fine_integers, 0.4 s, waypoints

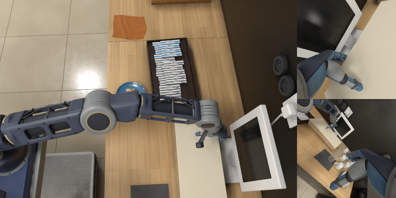R 493 -88 405, 0 0 -100, 100 0 0, 81, tips 13 -10 103, 18 89 104, 3 90 105, -11 90 102. L 928 170 115, -24 5 -97, -95 18 24, 81, tips 12 10 103, 18 -89 104, 3 -89 105, -11 -90 103. Camera 686 -40 1015, 2 39 -92, 100 -5 0
49274,-8801,40462,-22206,-22207,24,8060,1251,-1033,10330,1776,8897,10428,329,8961,10529,-1056,8988,10218,92841,17036,11481,19025,-22929,-2895,8060,1221,990,10322,1784,-8937,10414,308,-8937,10510,-1078,-9009,10256

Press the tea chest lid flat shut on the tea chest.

49270,-8808,40468,-22210,-22212,11,8060,1251,-1032,10330,1776,8896,10428,329,8961,10529,-1056,8988,10219,93019,16934,12754,19008,-23135,-2478,8060,1229,1009,10315,1781,-8907,10437,315,-9011,10502,-1070,-9005,10261
